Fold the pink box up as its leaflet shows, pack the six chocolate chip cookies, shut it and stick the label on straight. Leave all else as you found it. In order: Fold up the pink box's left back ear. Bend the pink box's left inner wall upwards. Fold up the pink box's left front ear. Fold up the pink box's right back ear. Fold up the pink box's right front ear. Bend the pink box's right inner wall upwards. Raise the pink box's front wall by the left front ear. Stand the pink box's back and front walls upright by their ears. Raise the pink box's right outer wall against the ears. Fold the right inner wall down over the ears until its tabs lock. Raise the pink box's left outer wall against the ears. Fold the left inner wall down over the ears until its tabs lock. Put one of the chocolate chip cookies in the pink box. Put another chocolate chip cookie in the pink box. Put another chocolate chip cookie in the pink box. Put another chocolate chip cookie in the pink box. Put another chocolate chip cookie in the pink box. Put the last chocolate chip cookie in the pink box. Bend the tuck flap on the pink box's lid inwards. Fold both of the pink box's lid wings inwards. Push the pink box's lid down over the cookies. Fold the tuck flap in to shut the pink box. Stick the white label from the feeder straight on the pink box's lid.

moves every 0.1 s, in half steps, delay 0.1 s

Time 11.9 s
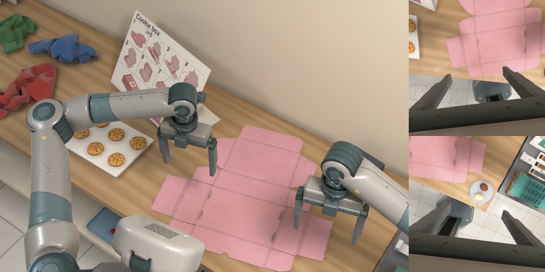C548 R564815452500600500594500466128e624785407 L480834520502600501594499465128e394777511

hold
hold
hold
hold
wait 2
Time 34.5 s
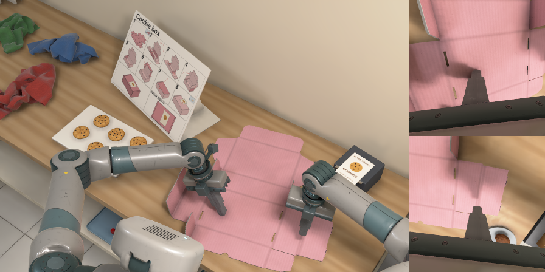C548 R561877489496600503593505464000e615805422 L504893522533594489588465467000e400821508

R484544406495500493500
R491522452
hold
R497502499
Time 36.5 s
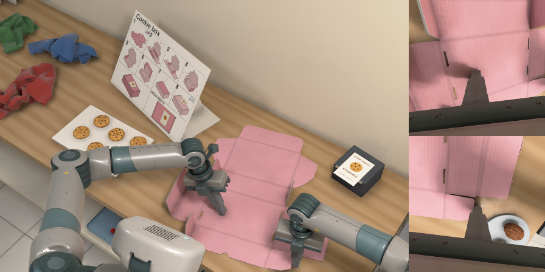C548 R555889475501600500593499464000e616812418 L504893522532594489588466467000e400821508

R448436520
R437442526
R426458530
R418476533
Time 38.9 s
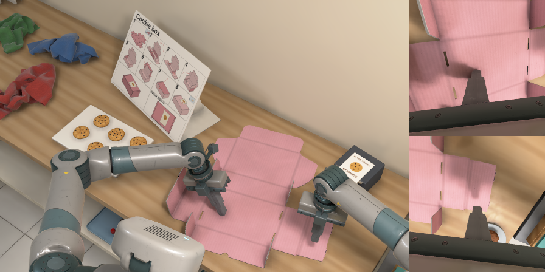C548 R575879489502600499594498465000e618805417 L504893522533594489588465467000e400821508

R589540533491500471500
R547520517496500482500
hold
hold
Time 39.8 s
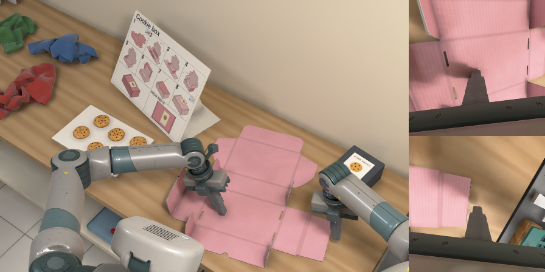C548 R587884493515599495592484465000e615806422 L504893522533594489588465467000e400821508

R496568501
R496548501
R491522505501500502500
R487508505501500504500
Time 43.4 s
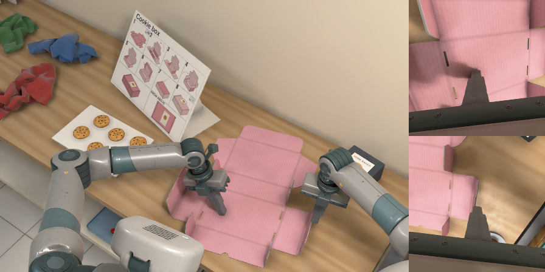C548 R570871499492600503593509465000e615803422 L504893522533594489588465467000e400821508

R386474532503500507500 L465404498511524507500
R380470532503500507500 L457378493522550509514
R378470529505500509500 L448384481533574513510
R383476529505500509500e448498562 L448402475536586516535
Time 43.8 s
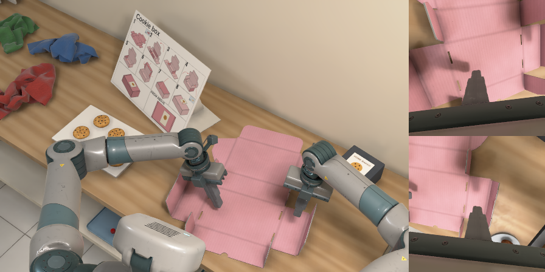C548 R552867505488599504593513465000e608803433 L499878522527596491582472450014e396808510

R388498531506500515500 L452440469534592517500
R394524536507500519500 L457474465528594517540e502458506
R398548536509500524500 L458496462526594518532e501468504
R400560535510500526500 L459502460524594519540
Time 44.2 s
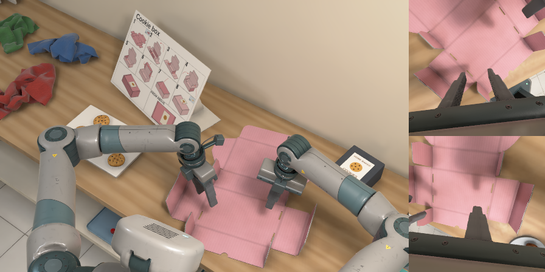C548 R533868510479598508591522465000e600807440 L490868517515599499545492411070e395800512

R404566534510500526500 L459502458525592516533
R405568531512500526500 L461502459523590517532
R419574528510500520500 L464504462521582516500
R437578521507500514500 L471502468518570513500
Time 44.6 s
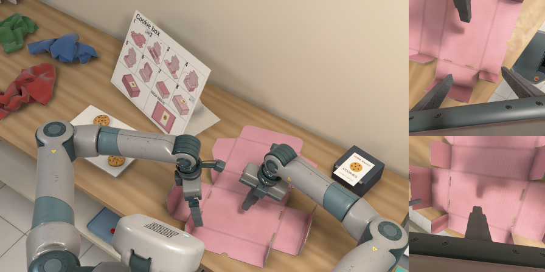C548 R516879517465593512587537467000e594819443 L484869510507599508491509401128e394796512

R463576514 L482502479512544508500
R482568504
R493556498 L498500494501506502500
R500546494
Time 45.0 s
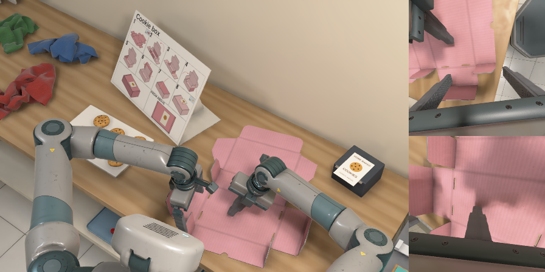C548 R510892519461591514585542468000e589826443 L480869507505599513465515407128e393795512

R500532496
hold
hold
hold
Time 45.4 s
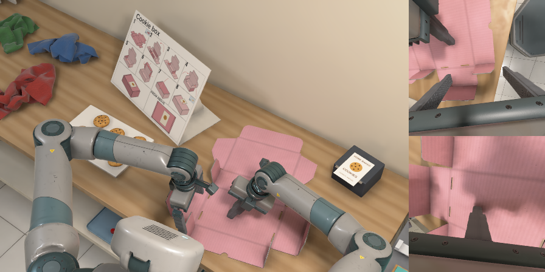C548 R510893519460590516585543469000e589827443 L480869506505599513465514407128e394796512

hold
L499536503506500498500
L498568507509500496500
L500582511511500496500
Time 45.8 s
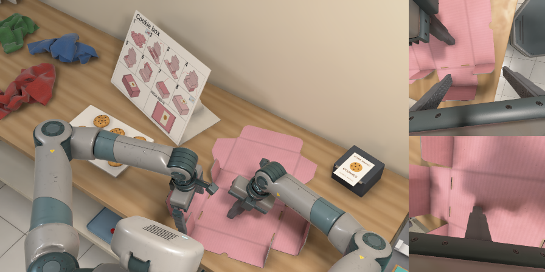C548 R510893519460590515585543468000e589827443 L480872507506599515465516408128e393799511

L504560516509500496500e503532497
L505526519
L508500522
L509480524
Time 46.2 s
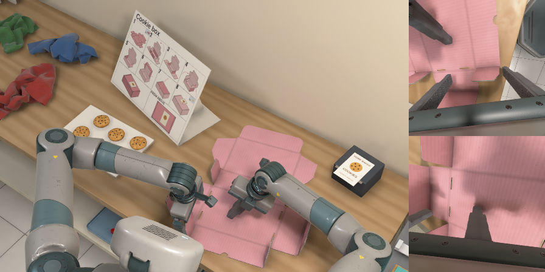C548 R510893519460590515585543468000e589827443 L481882509507598519465521408128e394802511

L509472524
L511466528
L513466534
L515468541
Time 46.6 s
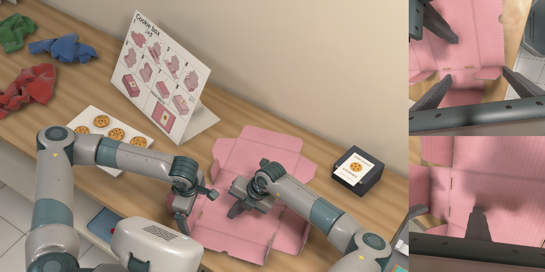C548 R510893519460590516585543469000e589827443 L482877513507598518465520408128e395799511

L516470549
L518476555504498499500
L519482557
L520492559
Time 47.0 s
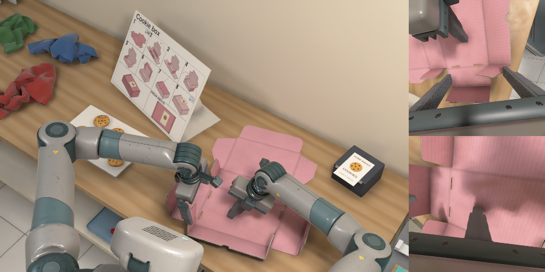C548 R510893519460590516585543469000e589827443 L485872520507598518465519408128e397796512

L522498558
L521508556
L518516555
L518524553
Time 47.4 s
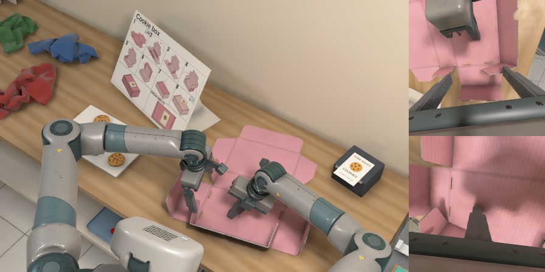C548 R510893519460590516585543468000e589827443 L489871529507598518466519408128e400796513

L516526549
L511508536498500501500e522498502
L507486525489500504500
L511470534478500508500
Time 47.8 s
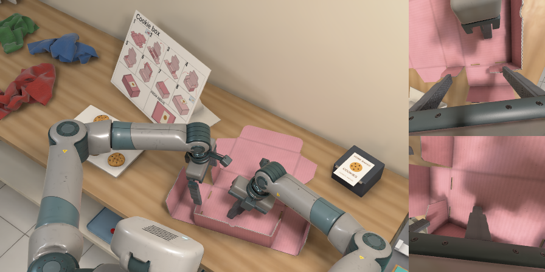C548 R510893519460590515585543468000e589827443 L491873536506599516465517408128e404796513

L519466551468500512500
L522478560466500513500
L524492559470500511500
L523502555476500509500
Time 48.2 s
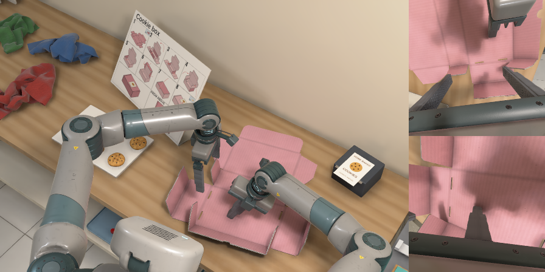C548 R510893519460590515585543468000e589827443 L494868544499600497465497406128e419794513

L520506552478500508500
R500530496499500498500 L515504539483500506500
hold
hold
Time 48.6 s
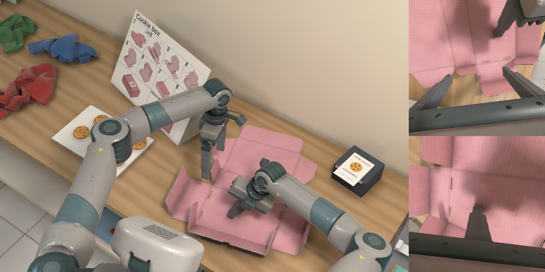C548 R510893519460590515585543468000e590827443 L497868552495598483465483408128e435796511

hold
hold
hold
hold
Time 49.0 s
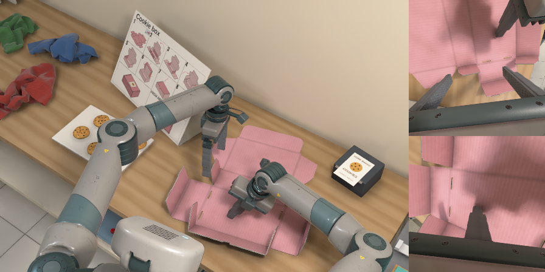C548 R510893519460590516585543469000e590827443 L498868553494599484465483408128e435796511

L498502501
L498504501
hold
hold
hold
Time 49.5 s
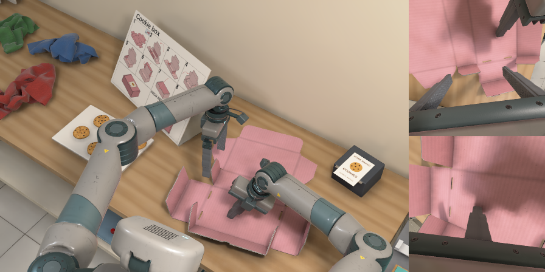C548 R510893519460590516584543469000e590827443 L497869553494599484465483408128e435796511

L499538498494500502500
L498574494491500504500
L495586487489500504500
L493562481
L490524478e486512503
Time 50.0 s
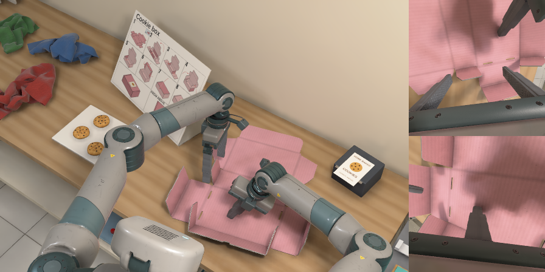C548 R510893519460590516584543469000e590827443 L497879552492597479466478409128e439803509

L487496477e469490509
L487476477e470484511
L488470473498500501500e471484509
L487468466
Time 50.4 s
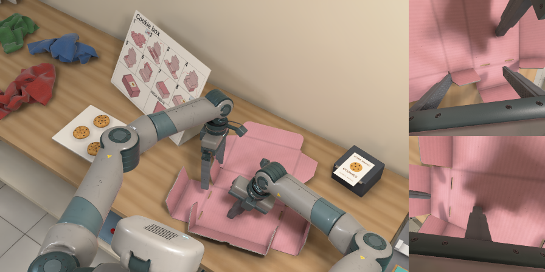C548 R510893519460590516584543469000e590827443 L496879549493598480466479409128e433801511

L485466459
L480468452
L477474445
L476482441
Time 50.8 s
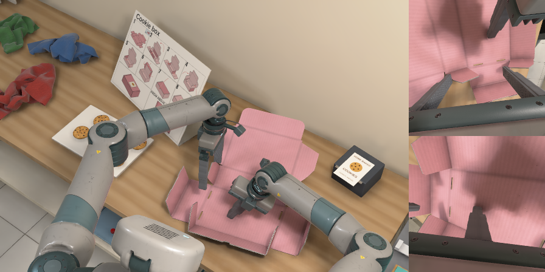C548 R510893519460590516584543469000e590827443 L494873543493598481466480408128e424798513

L475490439
L475500439
L478508440
L478518440e470508500
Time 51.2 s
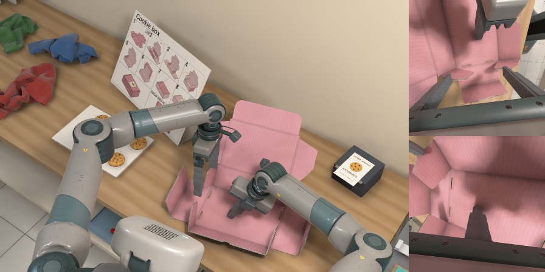C548 R510893519460590516585543469000e590827443 L490870533493598481466480408128e416798513

L479526444494500502500e470510499
L480532452502500499500e465514498
L483536461511500496500
L488534474515500494500
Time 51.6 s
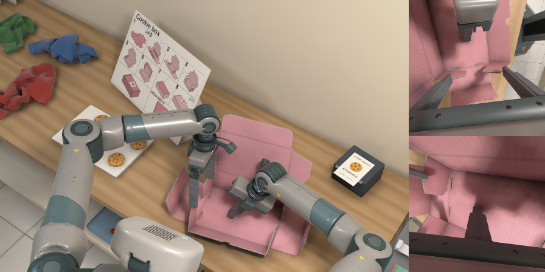C548 R510893519460590516585543469000e589827443 L487873525494598484466482408128e409798513

L494528489513500495500
L501520508504500499500
L507520523496500501489
L511524534500500500500
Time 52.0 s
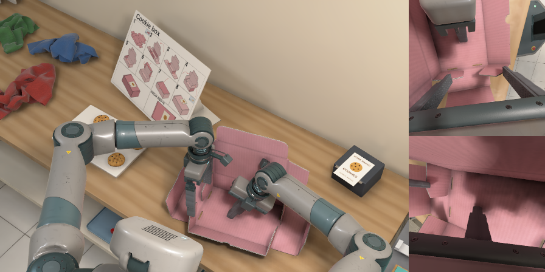C548 R510893519460590516585543469000e589827443 L486874523496599490465490407127e407799513

L512532538507500497472
L511538534515500494500
R502526493 L507540523519500493479
R508504493 L503542514512500493500
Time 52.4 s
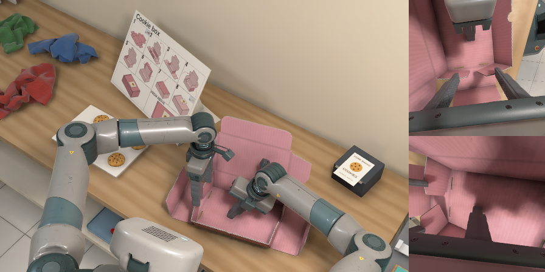C548 R510893519460590516585543469000e589827443 L488875529498600496466496406075e407799513

R519476489 L500534504507500495493
R534434483
R549392482 L497530499500500500495
R565368480
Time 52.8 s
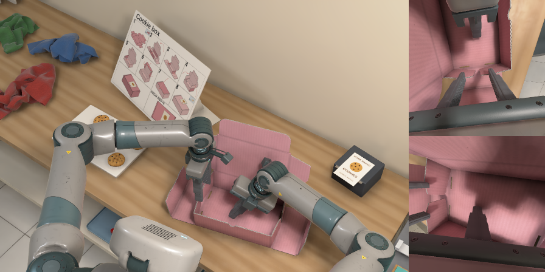C548 R513887518461591515585542468000e594822441 L489876530501600501466501406052e406799513

R578370475
R586388474497500497500
R585406477495500493500
R570442482493500486500
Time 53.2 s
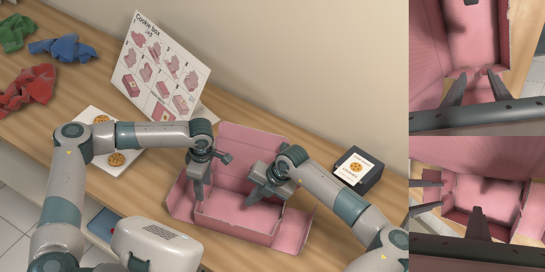C548 R526866514462591515585541468000e604810435 L489876530501600502466502406052e405799513

R553470487490500478531
R539494490488500473500
R535498491489500470540
R538500492488498468537
